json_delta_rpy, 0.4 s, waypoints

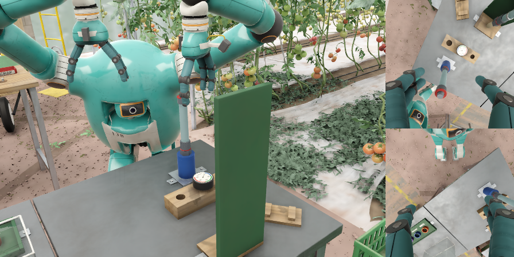R 371 -15 291, 0 0 -100, 0 100 0, 126, tips 0 -75 146, 12 74 147, -12 74 147. L 468 253 269, -1 -1 -100, 89 -46 0, 96, tips 0 59 146, 12 -55 147, -12 -55 147. Base. Camera 1272 258 542, -91 -2 -42, -1 100 -4

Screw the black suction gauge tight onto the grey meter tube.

{"right": {"position": {"x": 0.5, "y": -0.3, "z": -0.2}}, "left": {"position": {"x": 59.9, "y": 9.3, "z": -75.6}, "rotation": {"roll": 0.6, "pitch": -0.3, "yaw": 31.3}, "grip": 0.59, "thumb": {"thumb_x": 0.0, "thumb_y": -11.2, "thumb_z": 0.0}, "index": {"index_x": 0.0, "index_y": 11.7, "index_z": 0.0}, "middle": {"middle_x": 0.0, "middle_y": 11.5, "middle_z": 0.0}}, "base": {"forward": 0.0, "left": -0.1, "turn_left": 0.0}}
